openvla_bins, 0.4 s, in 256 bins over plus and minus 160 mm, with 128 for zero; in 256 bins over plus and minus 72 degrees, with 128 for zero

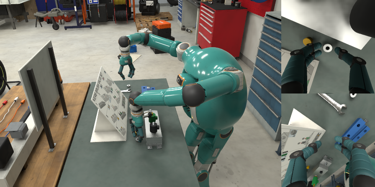R -90 -113 1540, 4 87 48, 76 -34 55, 34, tips 0 -26 145, 12 25 147, -12 25 147. L -13 228 1227, 3 87 50, 38 45 -81, 34, tips 0 26 146, 12 -25 147, -12 -25 147. Base. Camera 830, -4 -87 -49

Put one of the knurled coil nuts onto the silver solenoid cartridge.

128 128 128 128 128 128 68 128 128 128 128 128 128 128 128 128 128 135 132 128 128 128 68 128 128 128 128 128 128 128 128 128 128 128 128
